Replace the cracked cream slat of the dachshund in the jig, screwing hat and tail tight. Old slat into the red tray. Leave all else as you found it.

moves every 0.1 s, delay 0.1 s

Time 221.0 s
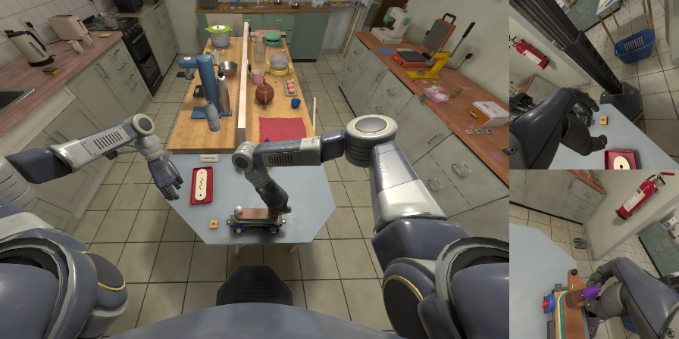C555 R517645314500600500579500439019t515529624i524563626m506563625r490543556l478542551e562567316 L422637325501600500449501586045t515483624i524423626m506423625r490460566l479461559e383562285 E500554

hold
hold
R503499499 L503499499
R504500499 L504499499
hold
L502499498
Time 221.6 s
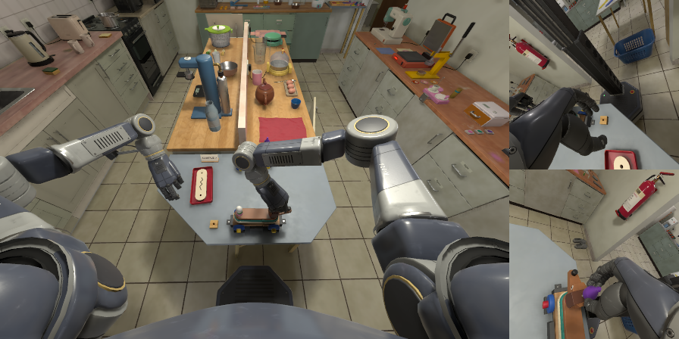C555 R518646314500600500579500438019t515529624i524563626m506563625r490543556l478542551e563568316 L423637325501600500449501586045t515483624i524423626m506423625r490460566l479461559e383562285 E500554

hold
L501499499
R501500499
R501503499
R500505499
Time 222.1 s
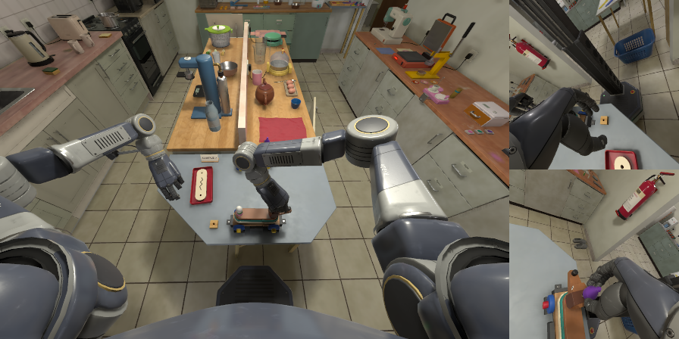C555 R517646314500600500579500438019t515529624i524563626m506563625r490543556l478542551e562568315 L423637325501600500449501586045t515483624i524423626m506423625r490460566l479461559e383562285 E500554

R500507499
R501507500
R502507499
R501506498500505500500
R501503499500525500500e510507497
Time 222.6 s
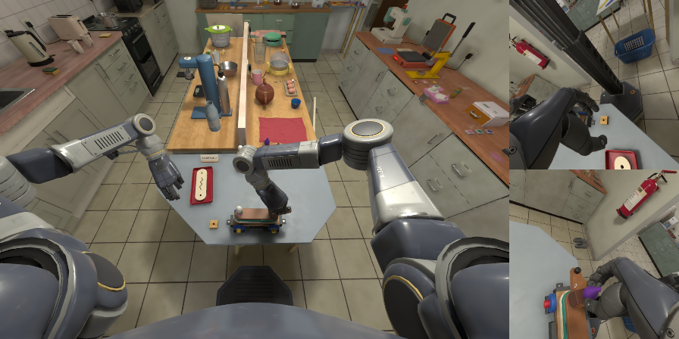C555 R517650314500600500577500436019t515529624i524563626m506563625r490543556l478542551e562571315 L423637325501600500449501586045t515483624i524423626m506423625r490460566l479461559e383562285 E500554

R501501499500545500500
R501501499500553501500e534513489
R502501498501555501500
R502501498501556500500e542512482
R501501499500555500500
